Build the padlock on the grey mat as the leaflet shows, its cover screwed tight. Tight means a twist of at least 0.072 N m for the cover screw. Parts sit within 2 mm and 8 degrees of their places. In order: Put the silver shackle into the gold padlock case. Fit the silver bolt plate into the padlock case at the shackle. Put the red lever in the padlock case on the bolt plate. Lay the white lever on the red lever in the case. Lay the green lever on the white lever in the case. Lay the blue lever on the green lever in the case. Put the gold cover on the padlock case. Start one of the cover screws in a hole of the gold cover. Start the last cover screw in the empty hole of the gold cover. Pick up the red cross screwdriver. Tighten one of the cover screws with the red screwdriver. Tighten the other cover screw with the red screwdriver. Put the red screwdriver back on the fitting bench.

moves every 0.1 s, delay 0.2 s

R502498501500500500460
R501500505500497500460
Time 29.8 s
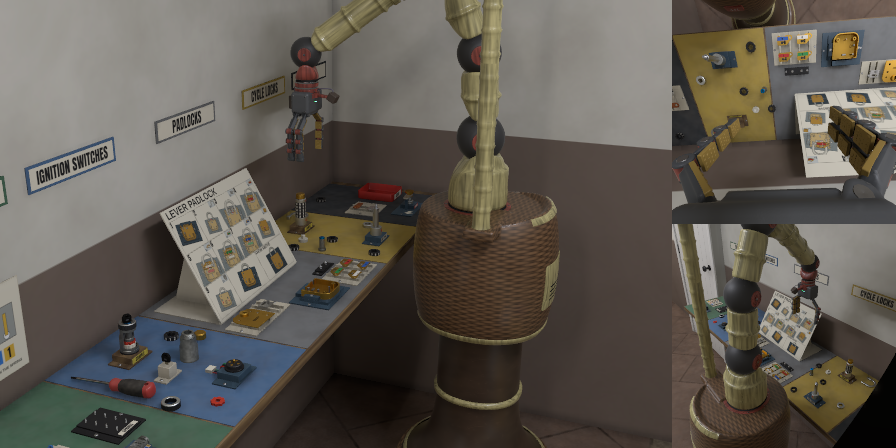C520 R479645799499600500460500408132e570523792

R501502512500493500460
R500505522500487500500
R500508531500481500500
R500511539500476500460
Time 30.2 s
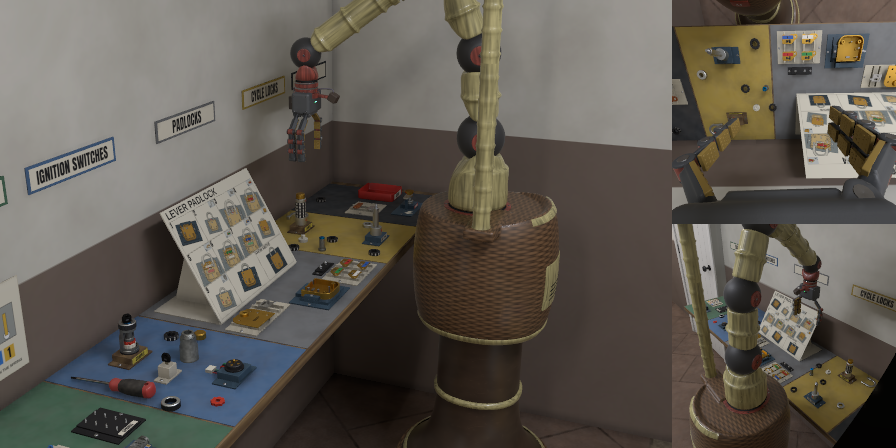C520 R479646803499600500467500406130e569524793

R499513545500472500460
R499513548500470501460
R499513549501470501460
R500513549501470500460
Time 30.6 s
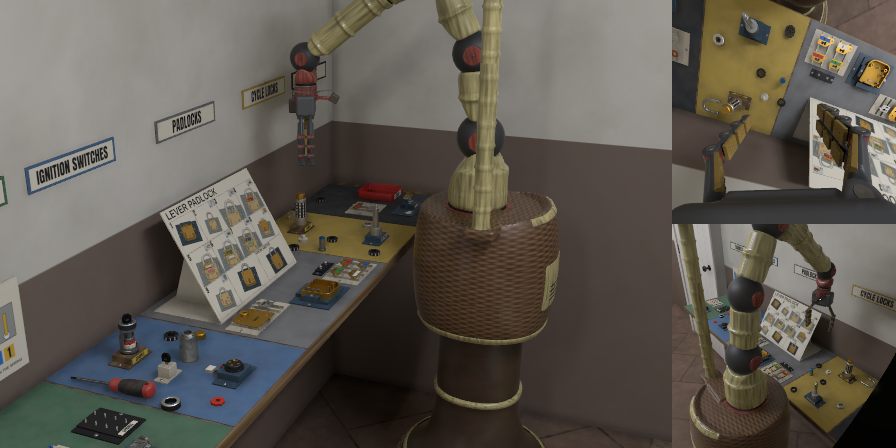C520 R477652820500600499505499400098e564526798

R499514549501469500460
R499514549501469501460
R499514549501469501460
R499513549501469500468
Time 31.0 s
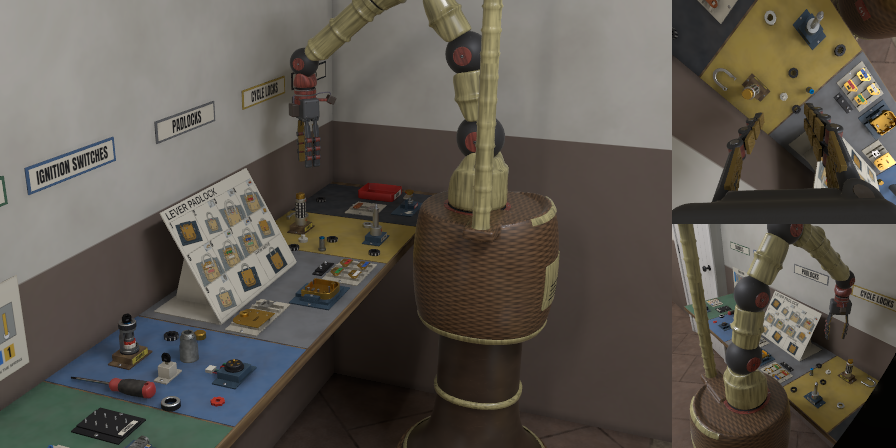C520 R476658841500600499549499413061e556529806

R499513549501469500500
R498514549501469501500
R498514549501469501500
R499516547501470501500
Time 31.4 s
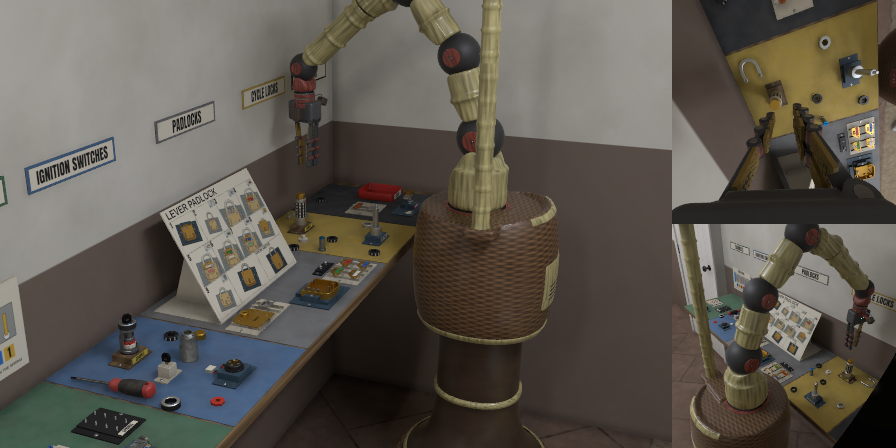C520 R475665863500600499583499444025e549535817

R499519545501471501500
R499527537501476501500
R499537527501482500500
R500545517501488500500
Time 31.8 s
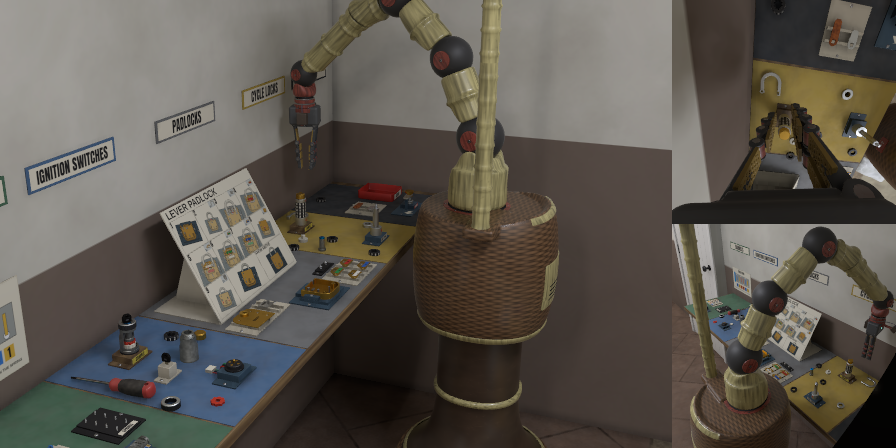C520 R474673883500600499599500485024e543543830

R500548510501493501500
R500546505501496501500
R500541502
R501535500501499500500
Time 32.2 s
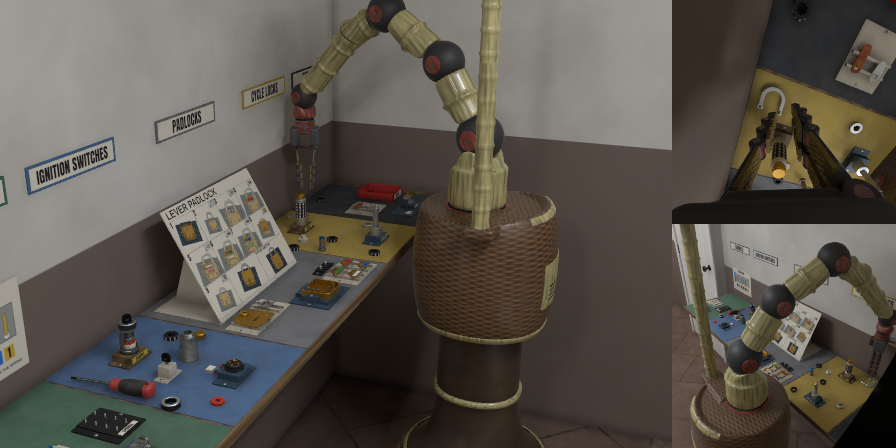C520 R474693891500600499600500501024e536554840

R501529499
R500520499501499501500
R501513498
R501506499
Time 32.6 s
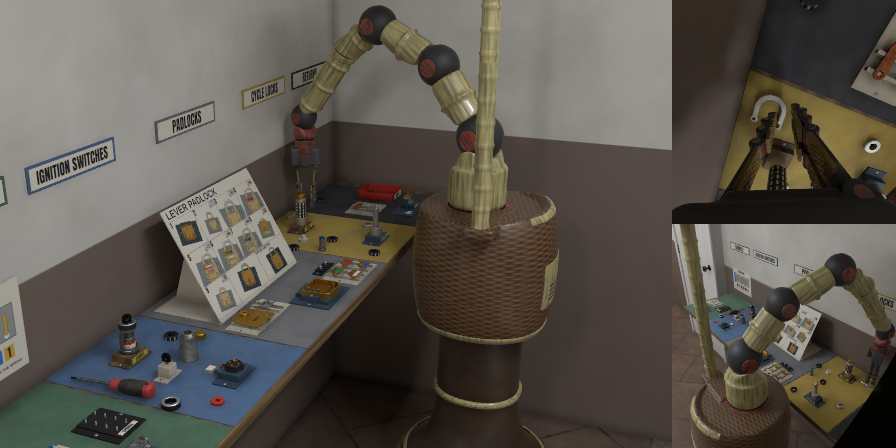C520 R474708891501600499600499503024e530563845

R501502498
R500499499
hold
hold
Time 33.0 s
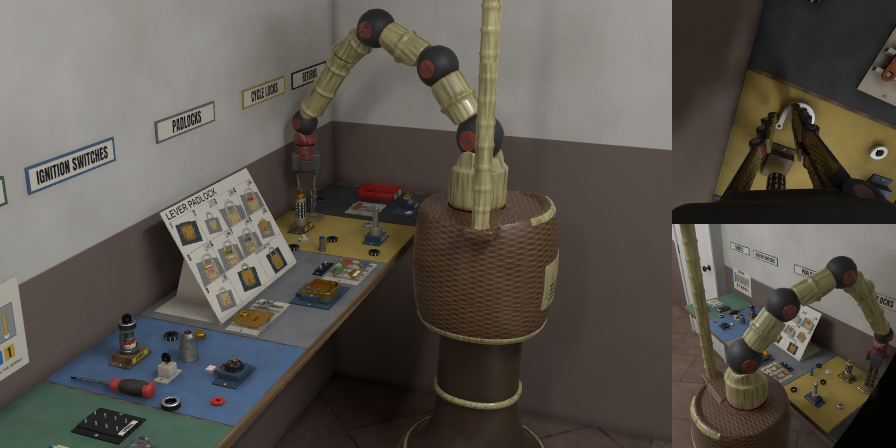C520 R474711891500600500600500504024e529566845

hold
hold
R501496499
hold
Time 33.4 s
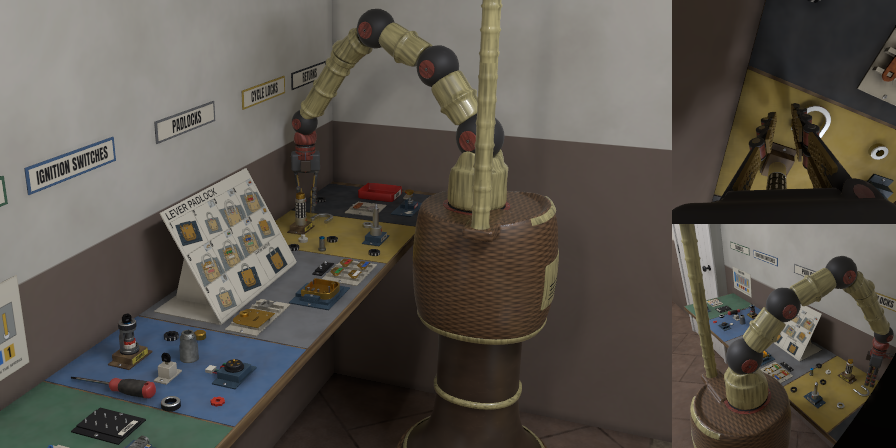C520 R473711891500600500600500504024e529566845

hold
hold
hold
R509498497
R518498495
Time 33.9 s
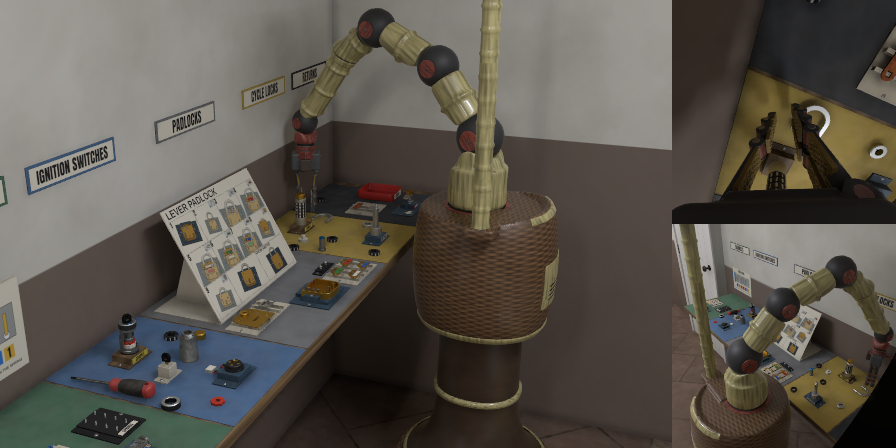C520 R474711891500600500600500504024e529565845

R527498494
R533497493500499500500
R533498493
R528498494500499500500
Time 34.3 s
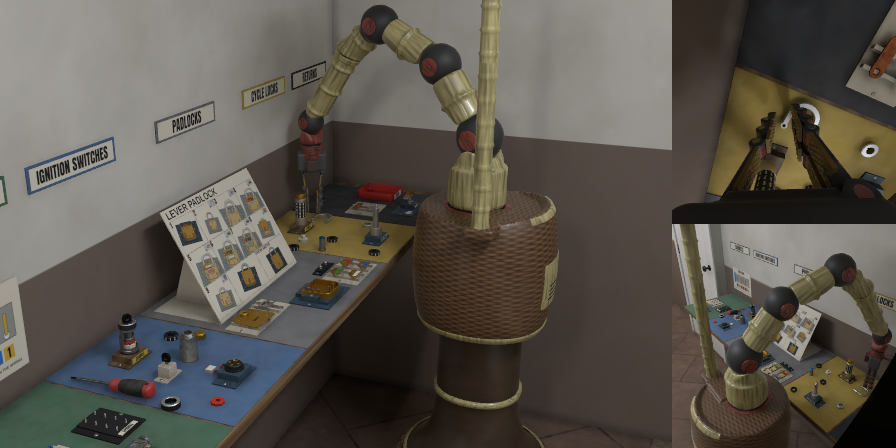C520 R480711890500600500600500504024e532562845

R520499495
R513499497
R507499498
hold
